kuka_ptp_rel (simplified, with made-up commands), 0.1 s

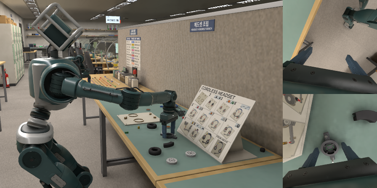R joints 77 28 -85 61 -100 84 -90, 586 -208 19, 0 0 -100, -83 -55 0, 73. L joints 92 120 -77 135 -80 101 -55, 201 449 176, 1 0 -100, -94 -34 -1, 110. Torso joints 328. Base. Camera 19 -1415 517, 32 93 -21, 95 -32 0

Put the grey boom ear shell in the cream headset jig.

R: GRIP(47.0)
